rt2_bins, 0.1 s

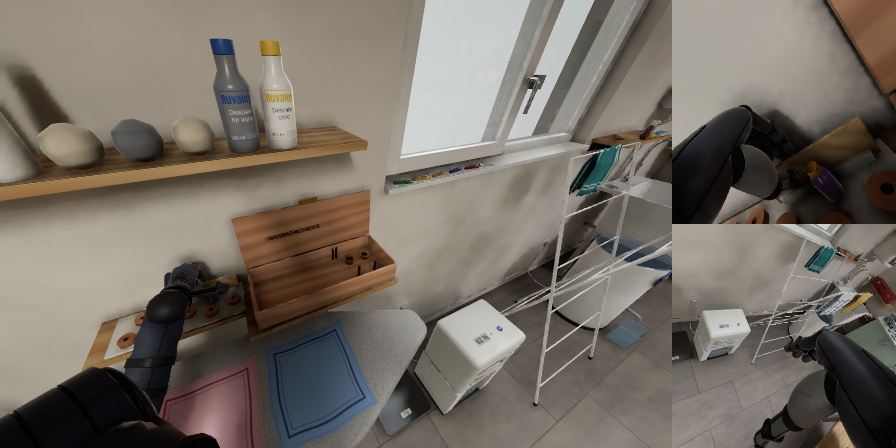R 335 -511 1442, 0 0 -100, 100 0 0, 96, tips 15 -12 123, 21 106 124, 4 106 125, -13 107 122, -28 104 102. L 362 604 1053, 30 36 -88, -56 -69 -47, 18, tips 15 -30 124, 21 -63 126, 4 -63 125, -12 -63 122, -28 -66 109. Base. Head 26 34. Camera 130 38 1580, 74 36 -56, 44 -90 0

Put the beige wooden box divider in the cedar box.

0 128 128 128 128 128 128 0 128 128 128 128 128 128 128 128 128 128 128 128 128 128 128 128 128 124 128 128 128 207 128 128 128 128 128 128 128 128 128 128 128 128 128 128 128 128 128 128 128 128
